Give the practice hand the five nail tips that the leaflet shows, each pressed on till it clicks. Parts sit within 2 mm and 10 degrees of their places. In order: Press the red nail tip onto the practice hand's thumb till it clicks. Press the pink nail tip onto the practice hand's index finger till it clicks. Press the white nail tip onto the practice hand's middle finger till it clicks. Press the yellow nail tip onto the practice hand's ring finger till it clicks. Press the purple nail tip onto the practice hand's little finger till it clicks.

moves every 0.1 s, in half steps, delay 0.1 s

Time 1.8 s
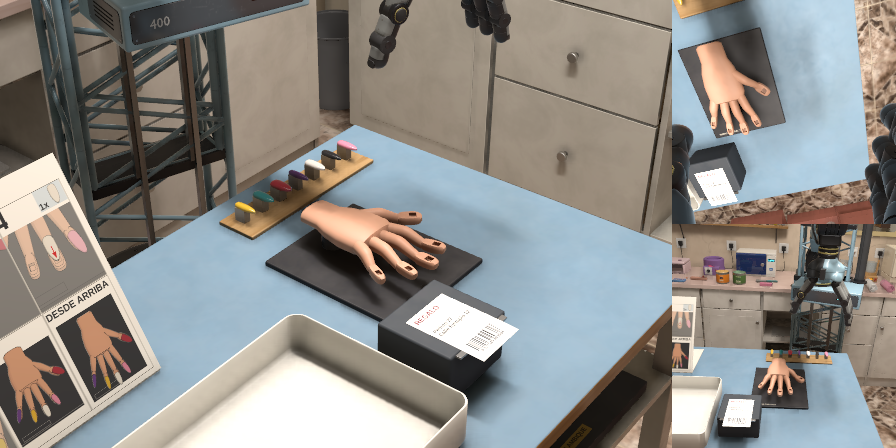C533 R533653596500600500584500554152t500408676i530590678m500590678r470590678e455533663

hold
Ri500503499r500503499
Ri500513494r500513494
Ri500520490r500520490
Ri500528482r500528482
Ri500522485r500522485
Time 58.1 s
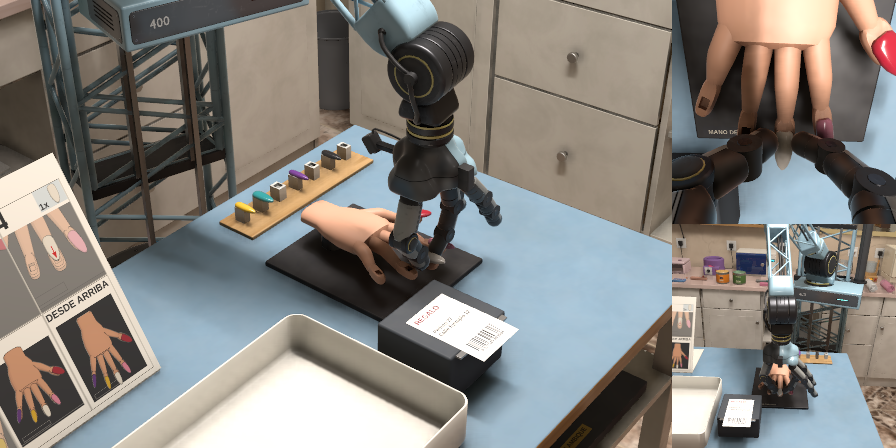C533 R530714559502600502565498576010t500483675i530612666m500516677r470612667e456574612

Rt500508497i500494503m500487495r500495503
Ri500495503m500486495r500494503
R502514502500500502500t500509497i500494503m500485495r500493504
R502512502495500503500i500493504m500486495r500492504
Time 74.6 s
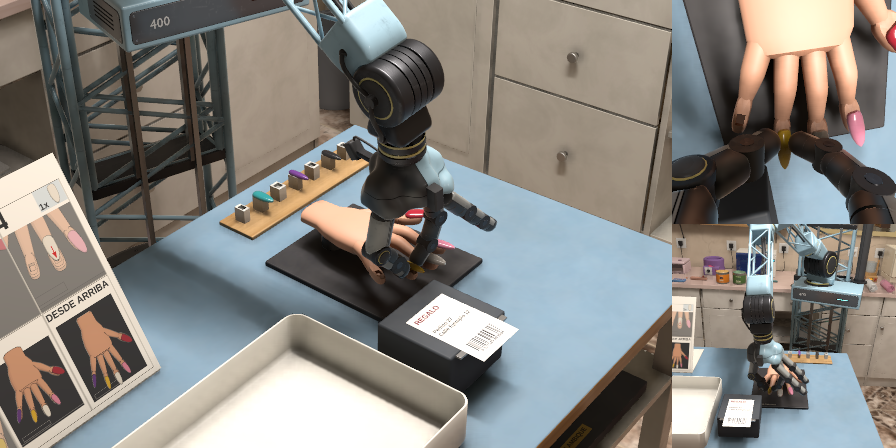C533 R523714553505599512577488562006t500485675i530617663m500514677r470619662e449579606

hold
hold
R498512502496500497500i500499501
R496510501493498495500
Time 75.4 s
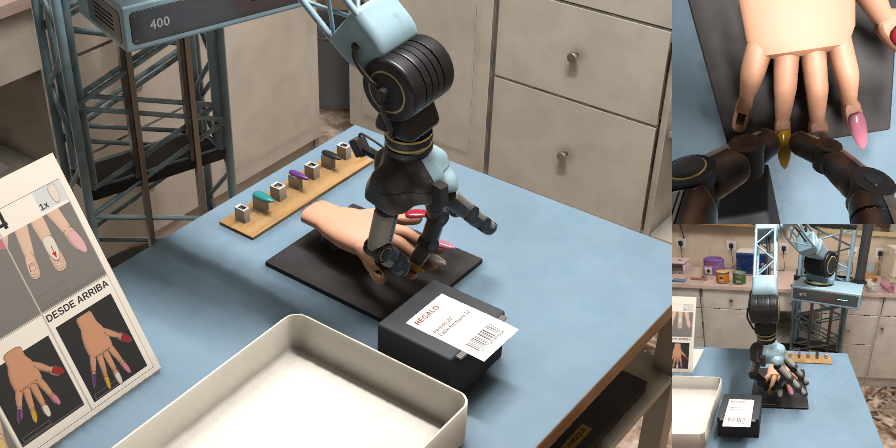C533 R523714553503600508578493563006t500485675i530615665m500514678r470619662e451576609

R496506499i500497502m500492497r500502499e492496501
R496504497i500496503r500503498
R496504499500500500500
Ri500497502
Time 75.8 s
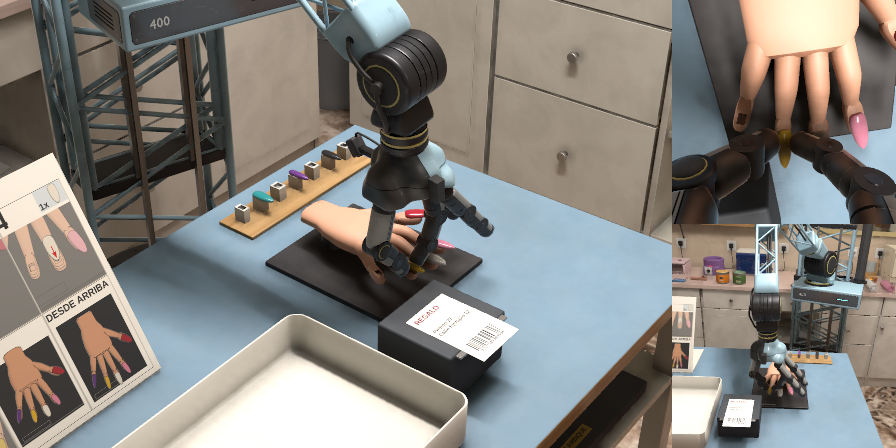C533 R523714554505600504577494563006t500485675i530613666m500514678r470614666e450575610

Rr500499500
Ri500497501r500499501
Ri500498501
R496506497505500497500r500496502
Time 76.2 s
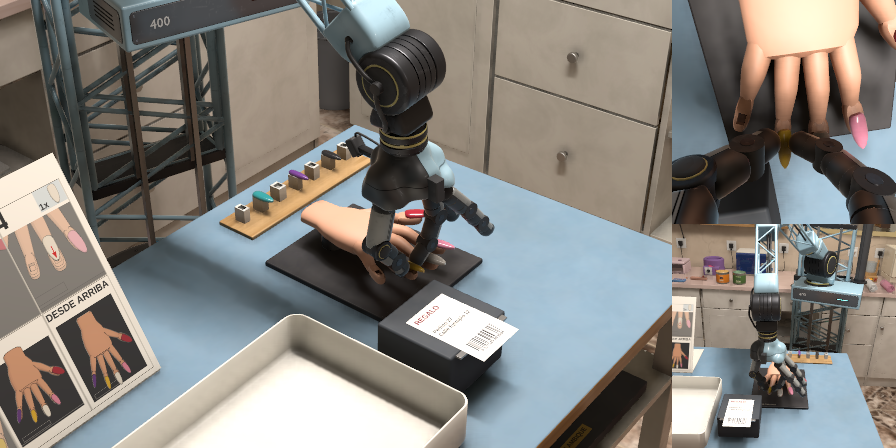C533 R523714554505600504577494563006t500485675i530609669m500514678r470615665e449574610

R496506497507500491500r500499501
R494506497510500487500
R494506497512500487500
R494506497510500487500
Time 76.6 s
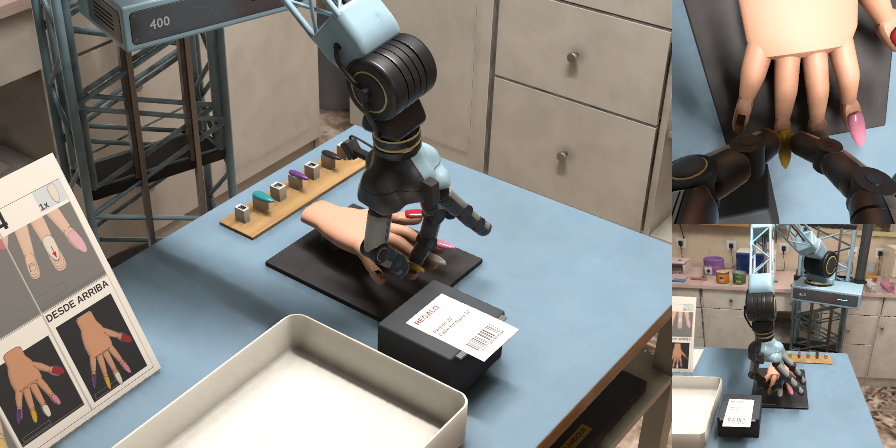C533 R523714553510599508577487563006t500485675i530608669m500514678r470612667e445576607

R496508497507500491500
R496506497505500495500
hold
hold
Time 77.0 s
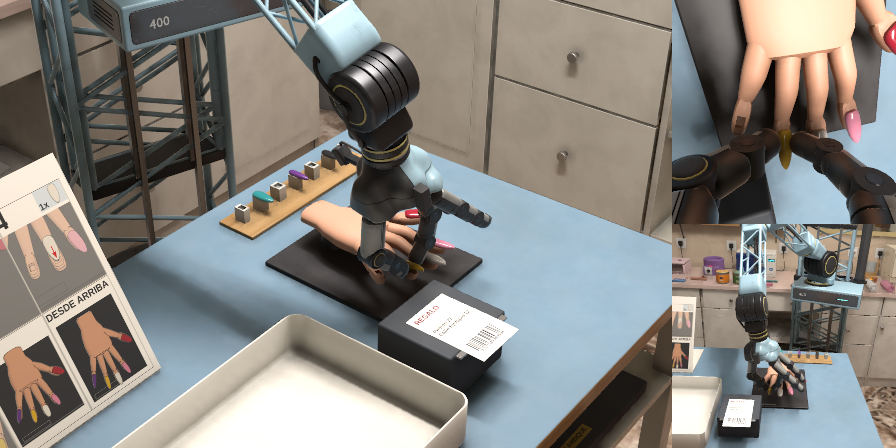C533 R522714553517598513576479562006t500485675i530608669m500515678r470614666e439579604

hold
R500506502495500507500
R502506502490500513500i500499501
R504506503486500516500i500498501r500499500
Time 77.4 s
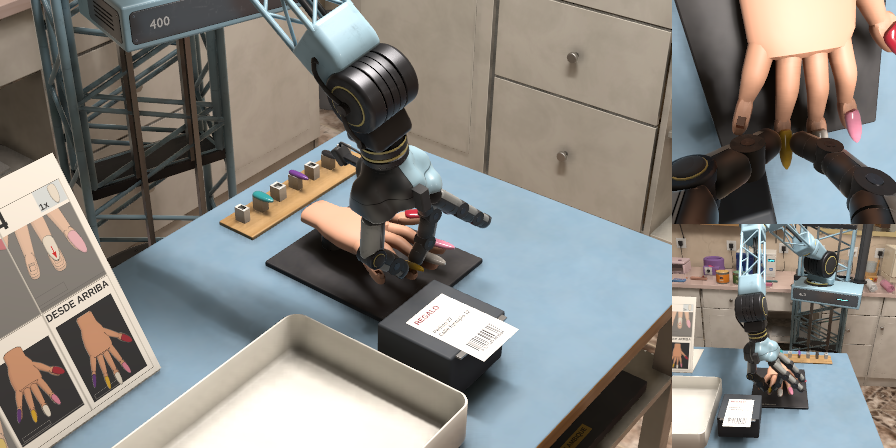C533 R522714553516598513576480562006t500486675i530608669m500515678r470614666e440579605

R502504502485500518500i500497502
R502502502488500516500i500497502r500499500
R502500500490500511500i500497502r500502499
R498498500495500505500i500497502m500492498
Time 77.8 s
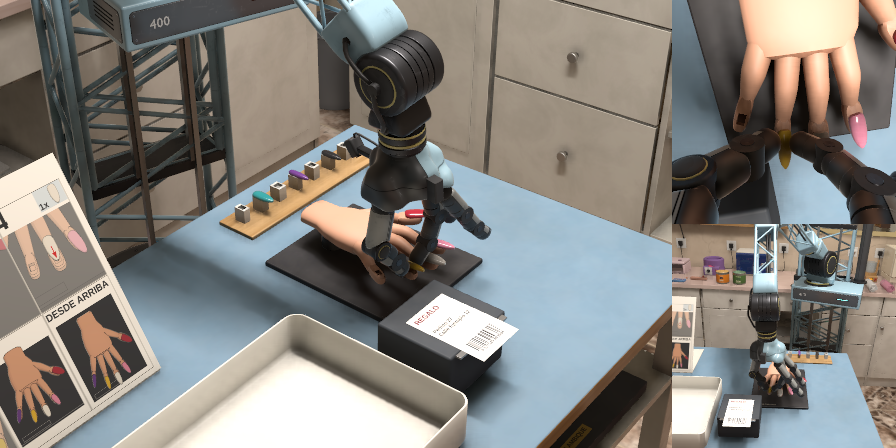C533 R523714554506600505577493563006t500485675i530606671m500515677r470609669e450574610

R496494497i500497501r500504497
R496492497
R496492497i500498501
Rr500502498
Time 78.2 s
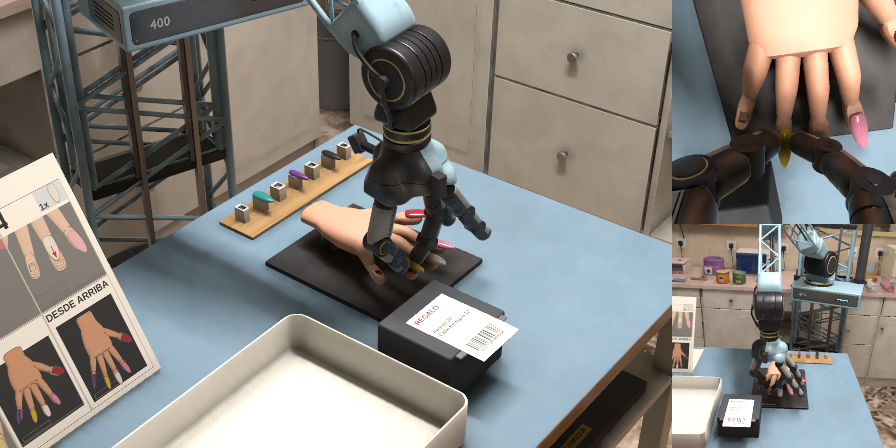C533 R523713554503600502578497563005t500485675i530601673m500514678r470609670e451573611

Rt500503499
Rt500503499m500498500
Ri500499500
Rt500503499
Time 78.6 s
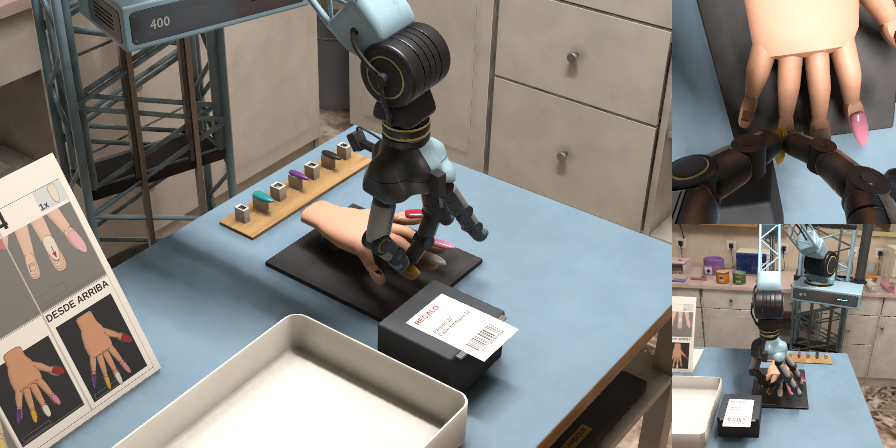C533 R522712553502600502578497563000t500486675i530601673m500509676r470606672e451573611

Rt500503499
R502502502m500497499
Rt500503499
R504502503
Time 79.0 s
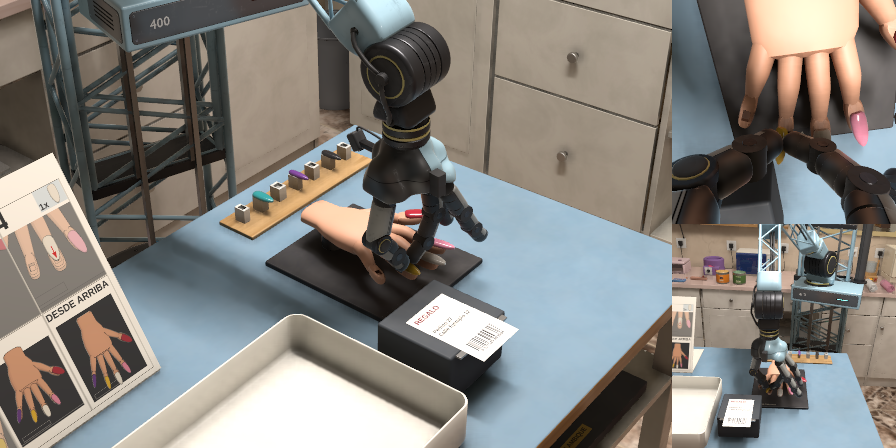C533 R523712553502600502578497563000t500487675i530600674m500509677r470605672e451573611

hold
R504502503
Rm500498500
Rr500506496
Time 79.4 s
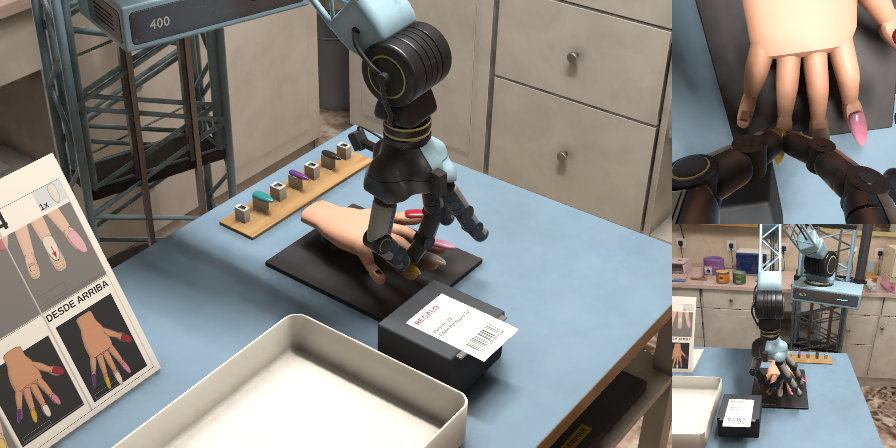C533 R523712554502600502578497563000t500487675i530600673m500508676r470605672e452572612

hold
hold
R502504502
R502506502
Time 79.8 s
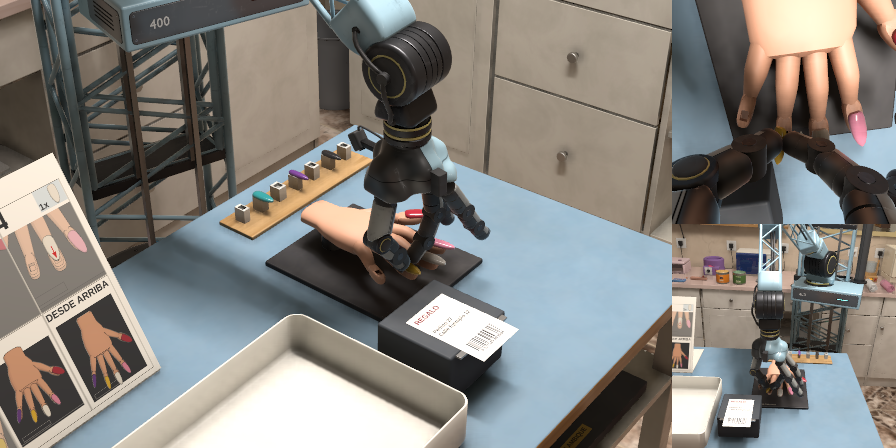C533 R523712554502600502578497563000t500487675i530600673m500508677r470607671e452572612

R504508503m500499500
hold
R503508505
R503508505
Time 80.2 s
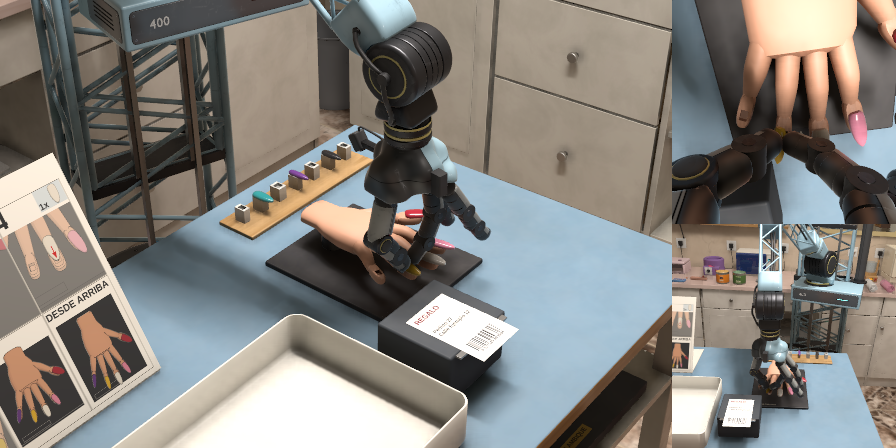C533 R523712554502600501578497563000t500487675i530600673m500508677r470608670e452573611

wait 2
R503508505
hold
R505508505
hold
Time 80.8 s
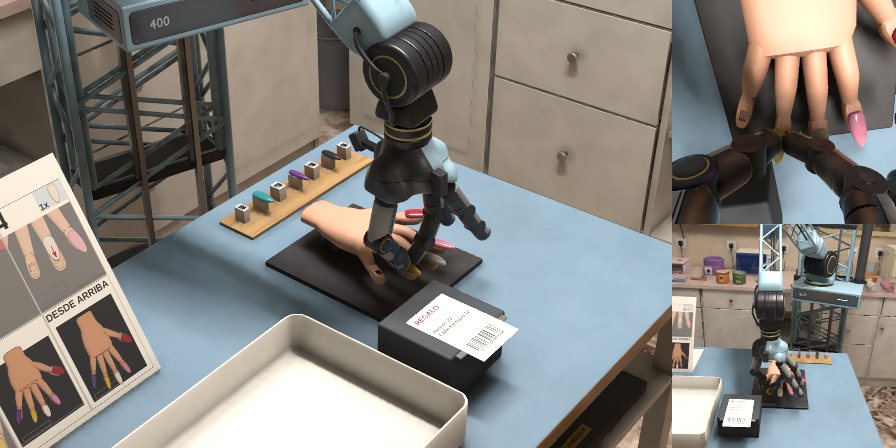C533 R523712554502600501578498563000t500486675i530600673m500508677r470608670e452573612

R505508507
hold
hold
hold
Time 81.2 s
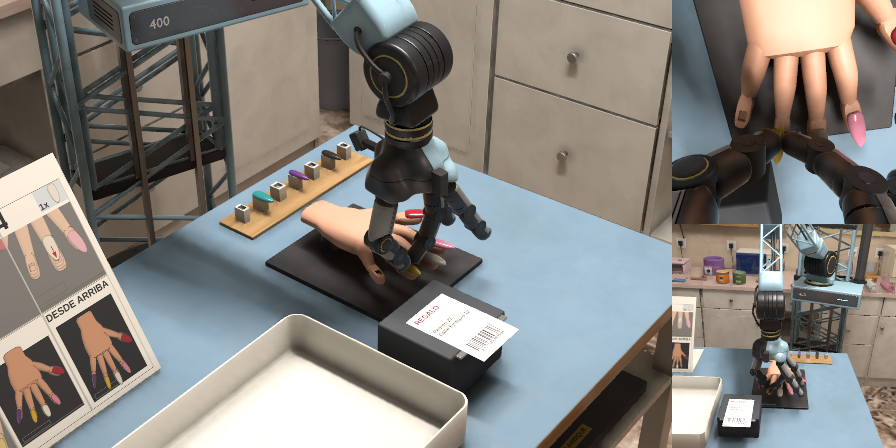C533 R523712554502600501578498563000t500486675i530600673m500508677r470608670e452572612

R505508505
hold
R505506505
hold
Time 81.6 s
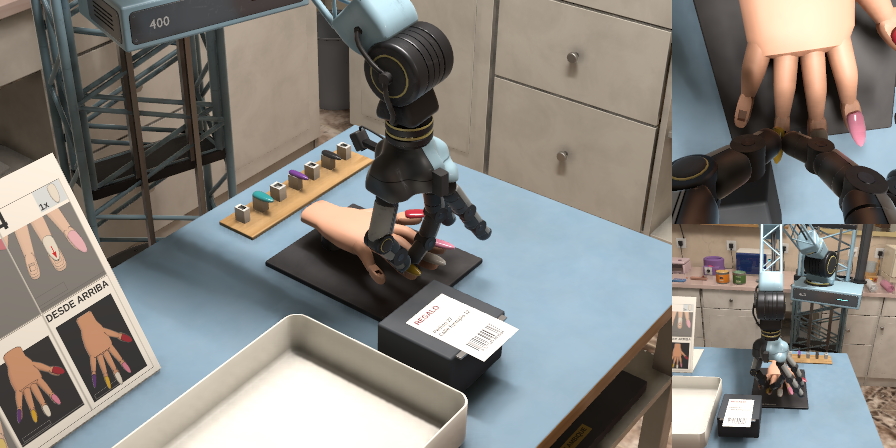C533 R523712554502600501578498563000t500486675i530600673m500507677r470608670e452572612

R505506507m500501500
Rt500504499m500497498
hold
R505506505
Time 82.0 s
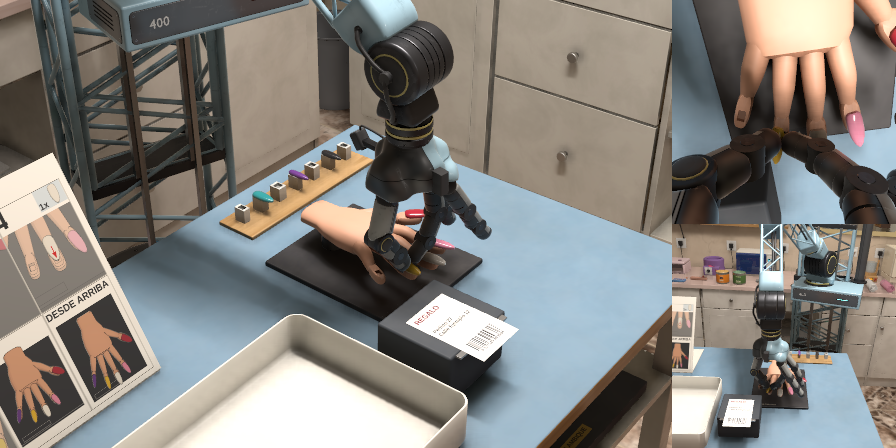C533 R523712554502600501578498563000t500485675i530600673m500507676r470608670e452572612

hold
hold
R507506507497500504500
R507508507495500509500
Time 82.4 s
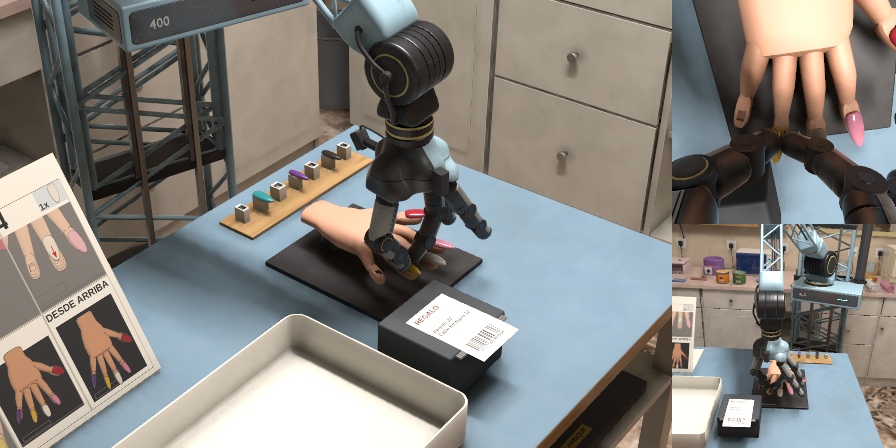C533 R523712554502600501578498563000t500485675i530600673m500506676r470608670e452572612

R509508509490500513500
R509508507490500513500
R509508509490500513500
R509508507490500511500
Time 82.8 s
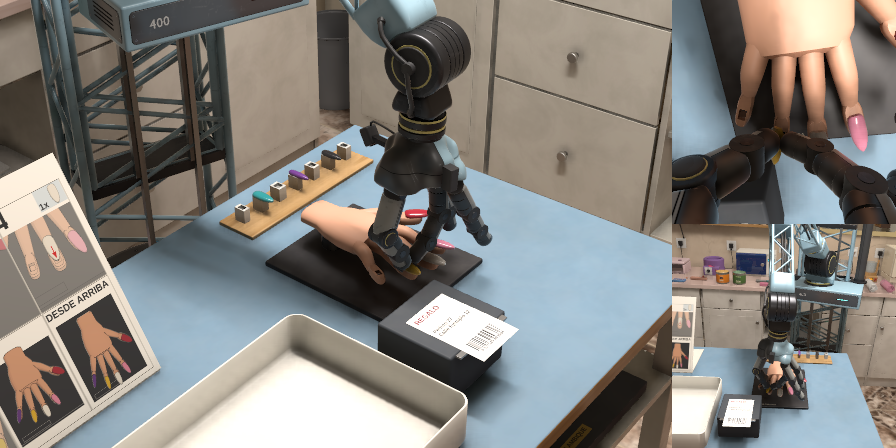C533 R524712554493600494578509562000t500485675i530600673m500506676r470608670e459571615

R507506507495500507500
hold
hold
hold
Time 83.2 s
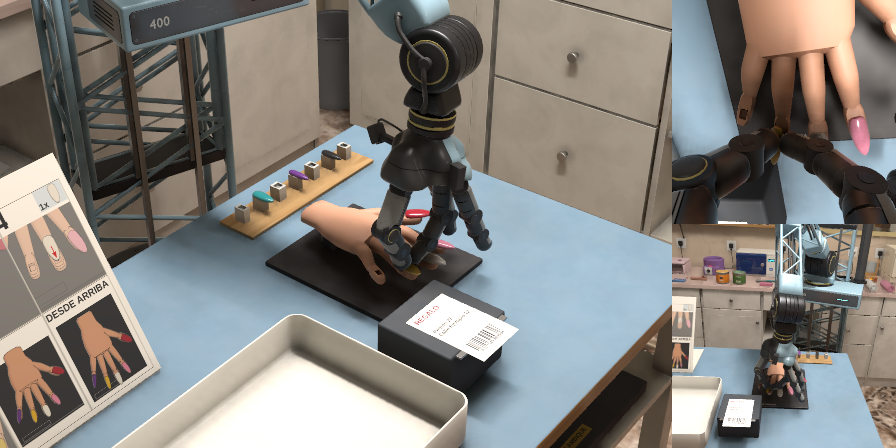C533 R524712555488599491577515562000t500484676i530600673m500506676r470608670e465570618

hold
hold
R500500500500500500500
hold
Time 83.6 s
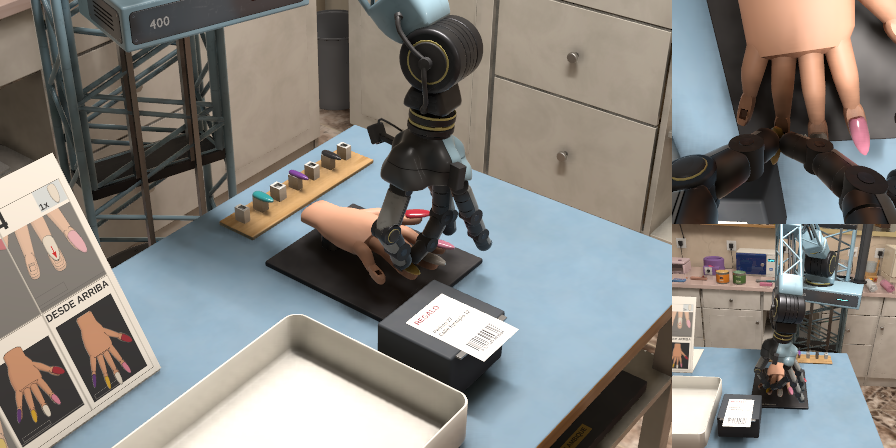C533 R524712555488599491577515562000t500484676i530600673m500506676r470608670e465570618

hold
hold
hold
R504504503
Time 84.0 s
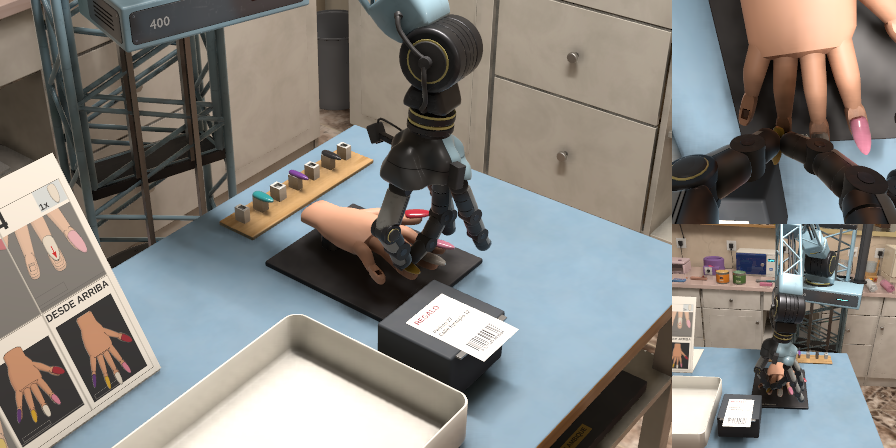C533 R524712555488599490577516562000t500485675i530600673m500506676r470608670e465570618

R504506503
R504508503
R504510503
R504512503
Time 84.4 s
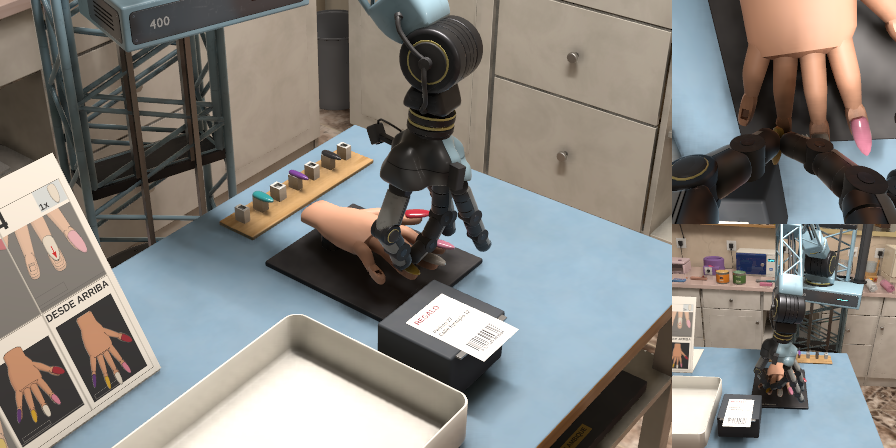C533 R524712555488599490577516562000t500485675i530600673m500506675r470608670e465570618

R505514505
R505514505
hold
hold
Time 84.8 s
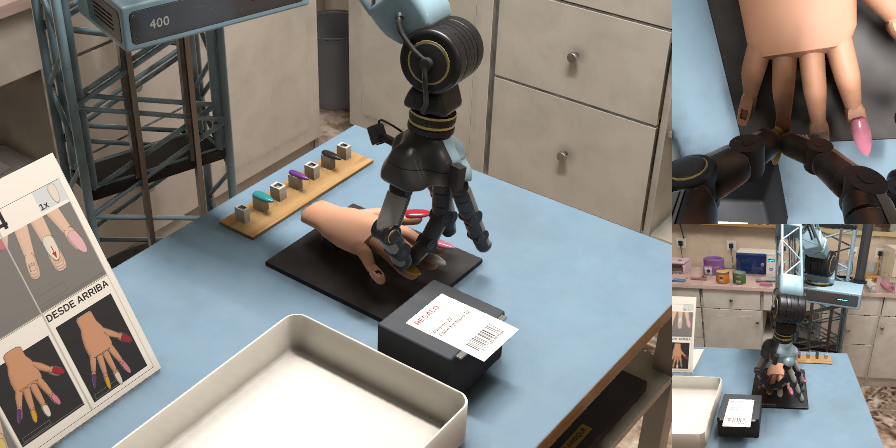C533 R524713555488599490577516562000t500485675i530600673m500506675r470608670e465570618

R504512503
R504508503
R504506503
R504504503
R503502505
R505502505
hold
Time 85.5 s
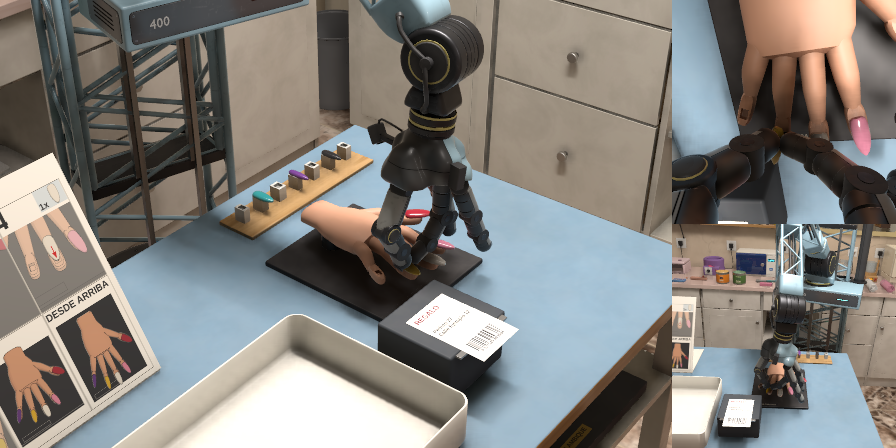C533 R524712555488599490577516562000t500484675i530600673m500506675r470608670e465570618

R506502503
R506502503
hold
hold
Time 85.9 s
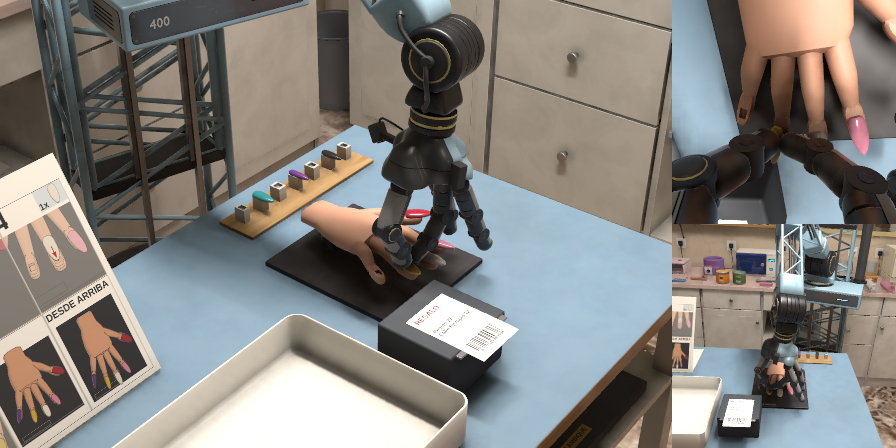C533 R524712555488599490577516562000t500484676i530600673m500506675r470608670e465570619

R500500500500500500500
hold
hold
hold
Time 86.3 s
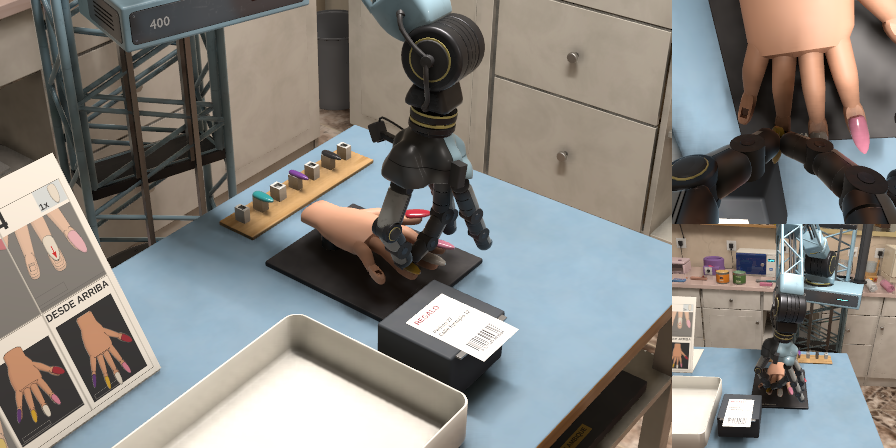C533 R524712555487599490577516562000t500485675i530600673m500506675r470608670e465570619

hold
hold
R504502503
hold
R504504503
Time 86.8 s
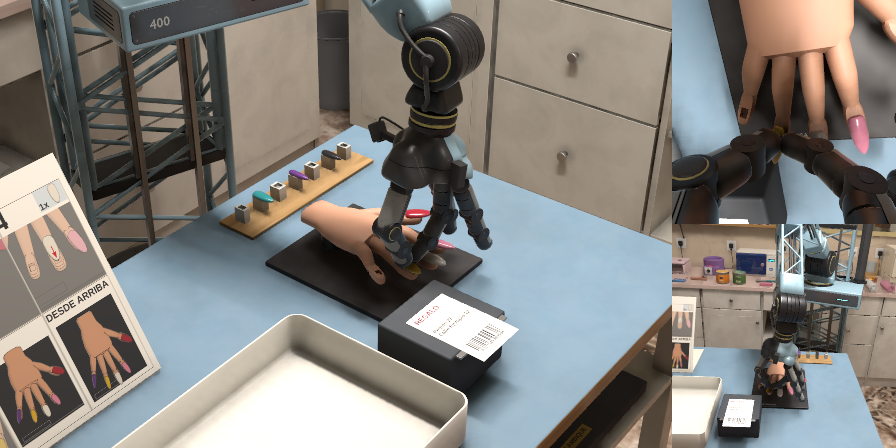C533 R524712555488599490577516562000t500485675i530600673m500506675r470608670e465570619

R504506503
hold
R502506500
hold
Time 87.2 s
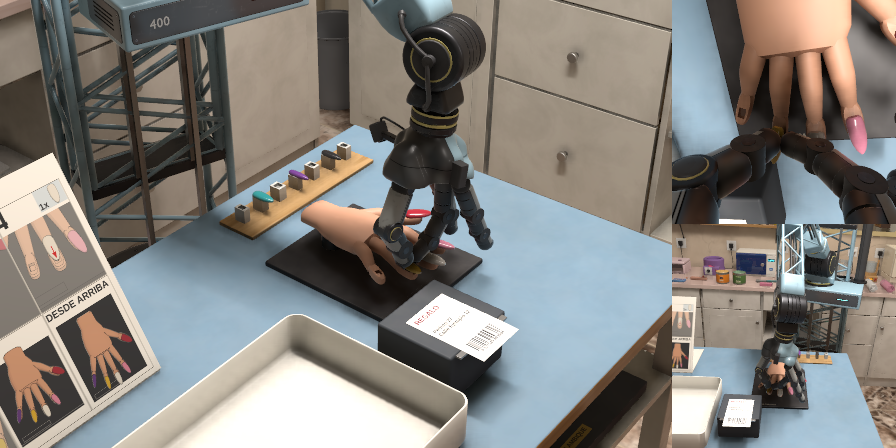C533 R525712555487599490577516562000t500485675i530600673m500506675r470608670e465570619

hold
R504506503
hold
hold
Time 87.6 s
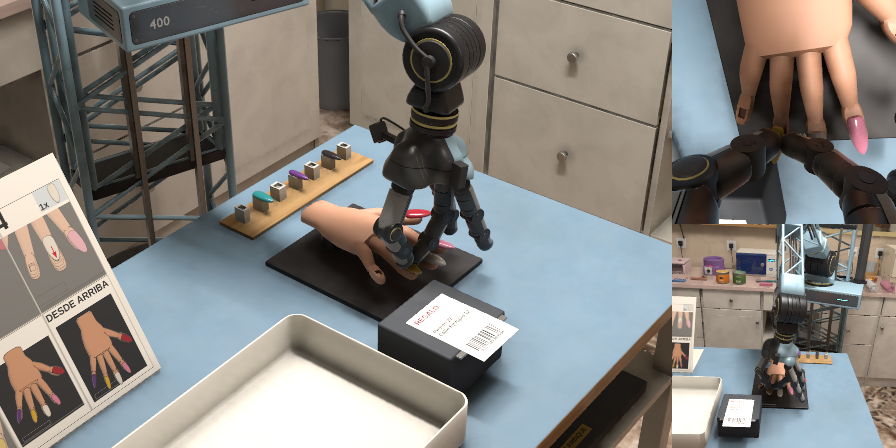C533 R525712555487599490577516562000t500485675i530600673m500506676r470608670e466570619

R502506500
R502508500
R502510500
R504510503
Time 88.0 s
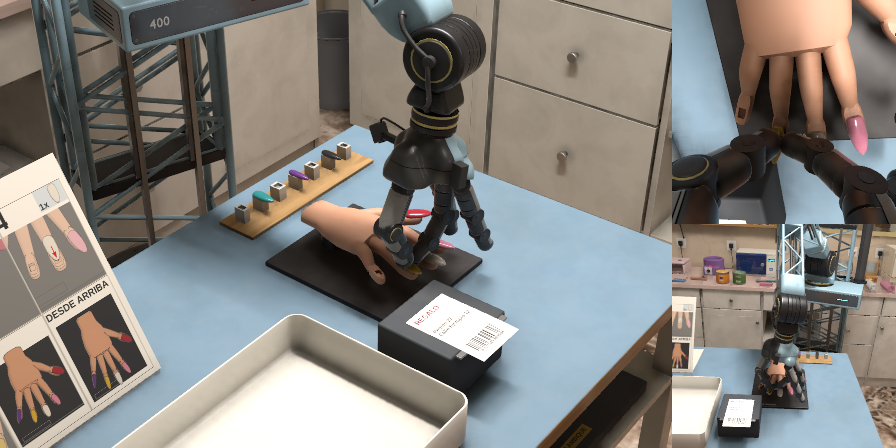C533 R525712555487599490577516562000t500485675i530600673m500506676r470608670e466570619

R504510503
hold
hold
hold
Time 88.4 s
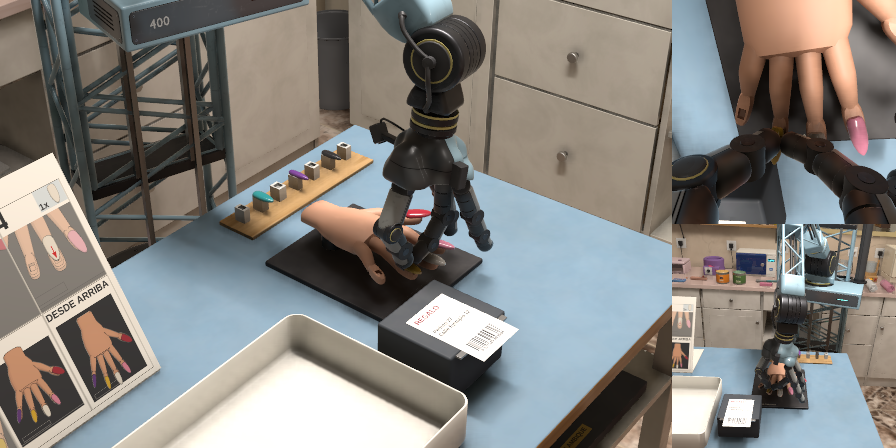C533 R525712555487599490577516562000t500485675i530600673m500506675r470608670e466570619

hold
R506510501
hold
hold
R506510503
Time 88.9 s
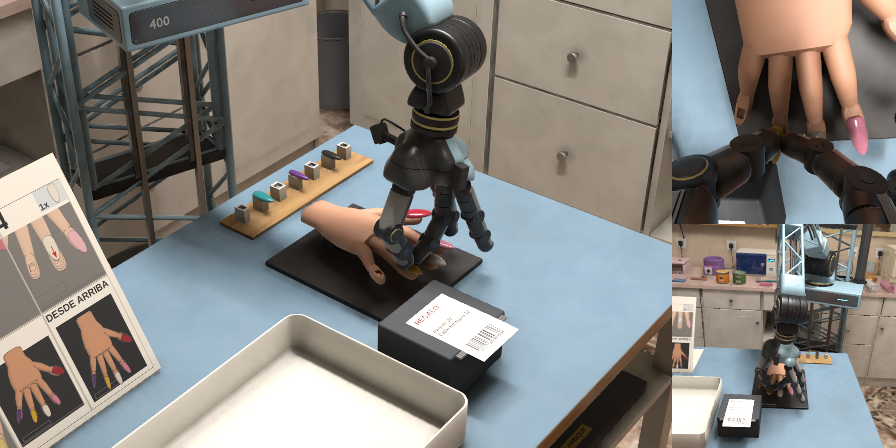C533 R525713555487599490577516562000t500485675i530600673m500506675r470608670e466570619

hold
hold
hold
R506512501
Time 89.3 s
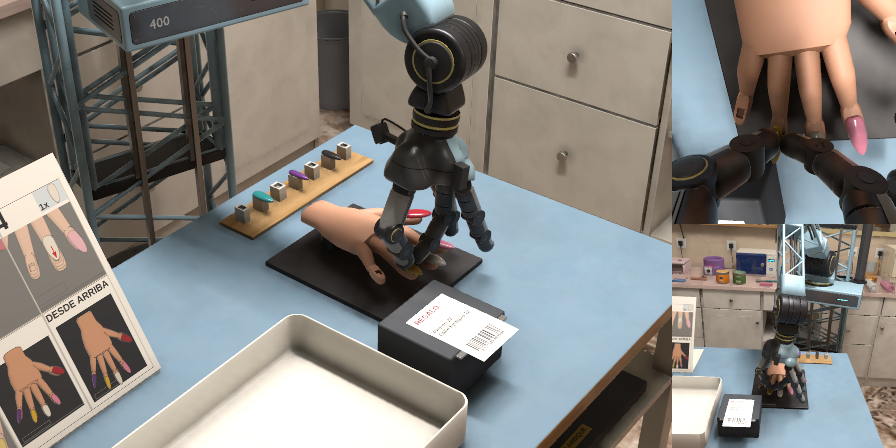C533 R525713555487599490577517562000t500485675i530600673m500506675r470608670e466570619

R506514501
R506516503
R506518503
R506518503
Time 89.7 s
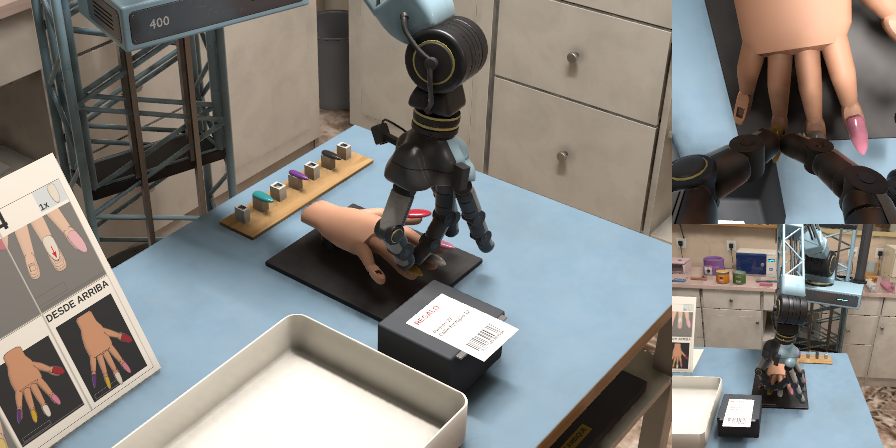C533 R525713555487599490577517561000t500485675i530600673m500506675r470608670e466570619

R506518503
hold
R505518505
hold
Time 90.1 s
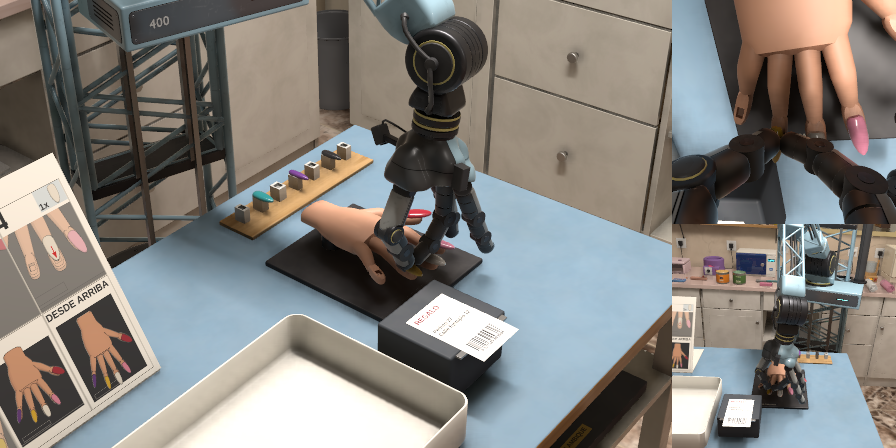C533 R525713555487599489577517561000t500485675i530600673m500506675r470608670e467571619

hold
hold
R507518505
hold
R509518505
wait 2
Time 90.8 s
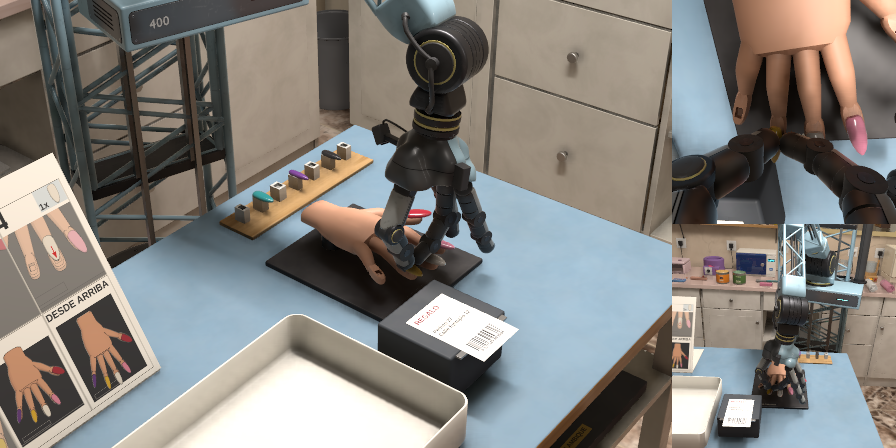C533 R525713555487599489577517561000t500484675i530600673m500506675r470608670e467571619

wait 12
Ri500503499r500505497
Ri500506497r500506496
Ri500507496r500506495
Ri500506497r500505496
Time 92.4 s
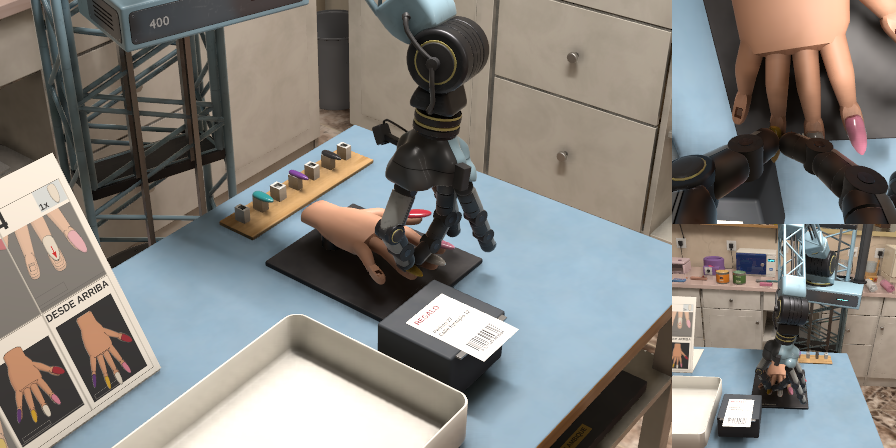C533 R525713555487599489577517561000t500484675i530603672m500506675r470611668e467571619

Ri500505497
hold
hold
hold
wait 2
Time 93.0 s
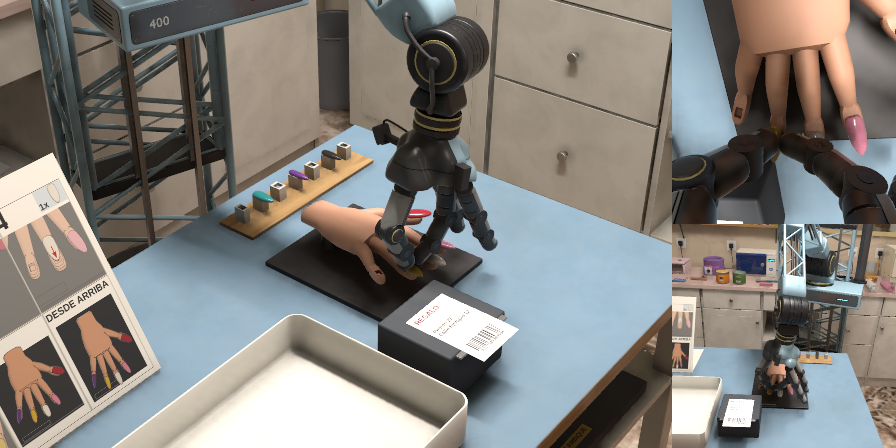C533 R525713555487599489577517561000t500484675i530610668m500506675r470612668e467571619

Ri500501500
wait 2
Ri500500499
Ri500501499
Ri500500499
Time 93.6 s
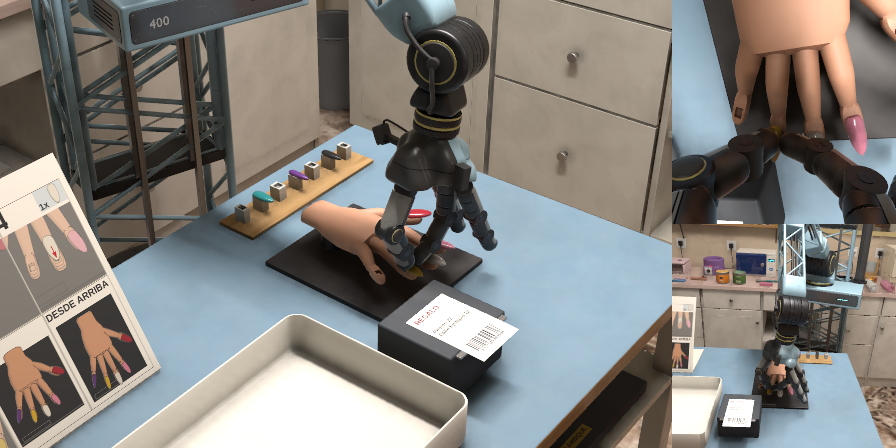C533 R525713555487599489577517561000t500484675i530610668m500506675r470612667e467571619

hold
R509516505i500499500
R509516507
R509516507
R509516507m500499500
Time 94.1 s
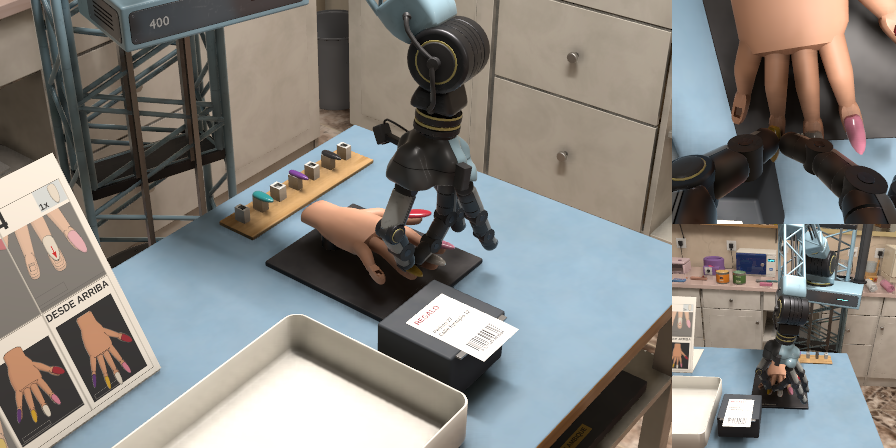C533 R526713555487599489577517561000t500483675i530610668m500505675r470612667e467571619

hold
R509516507
hold
Rt500508498i500500501m500498499
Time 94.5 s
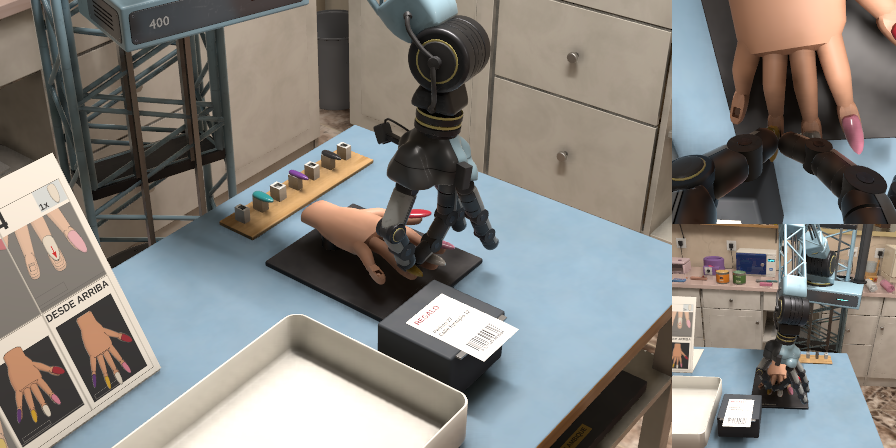C533 R526713556487599489577517561000t500483676i530610668m500505675r470612667e467570619

Rt500508498i500498502m500497499r500503498
R506512503t500509497i500495503m500496498r500502499
R504506503i500493504m500495498r500501499
R500500502t500510497i500493504m500495498r500498501
